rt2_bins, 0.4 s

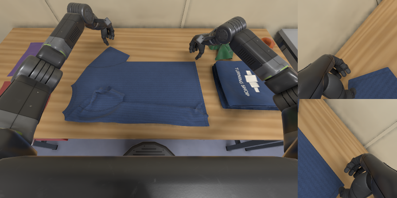R 596 -240 895, 1 0 -100, 95 32 1, 37, tips 15 21 124, 21 73 125, 4 73 125, -12 73 122, -28 75 109. L 705 224 894, 1 0 -100, -95 31 -1, 37, tips 15 -21 124, 21 -73 125, 4 -73 125, -12 -73 122, -28 -75 109. Base. Head 0 60. Camera 75 -1 1374, 47 0 -89, 0 -100 0

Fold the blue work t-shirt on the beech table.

0 129 126 119 129 127 82 168 128 129 128 128 126 128 128 127 128 128 127 128 128 127 128 132 134 120 128 126 150 168 127 127 128 127 129 128 128 129 128 128 129 128 128 129 128 128 128 128 128 128
